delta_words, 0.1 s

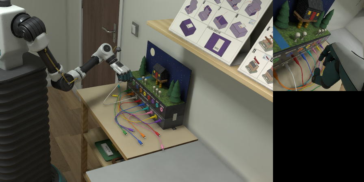R 12 906 1782, 22 98 -3, 80 -20 -57, 11, tips 17 28 106, 18 66 108, 6 43 74, -10 40 66, -21 39 60. Base. Camera 1067, 4 47 88, 100 -8 0

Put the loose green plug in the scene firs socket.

R right 1 down 1 near 3 tipaway 0 open 1t500500500i500500500m499500500r500500500l500500500 B485468499
